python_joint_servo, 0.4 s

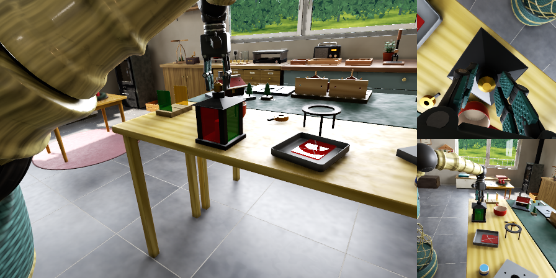R joints 141 47 42 107 -61 -76 37, 694 -292 194, 0 -1 -100, -10 100 -1, 41. Torso joints 483. Camera -37 -575 334, 84 38 -38, 38 -92 -7
arm.servo_j([2.459, 0.821, 0.739, 1.876, -1.060, -1.335, 0.647])
arm.gripper.move(0.041)
torso.move(0.483)

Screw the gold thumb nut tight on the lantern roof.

arm.servo_j([2.376, 0.875, 0.863, 1.877, -1.123, -1.405, -0.179])
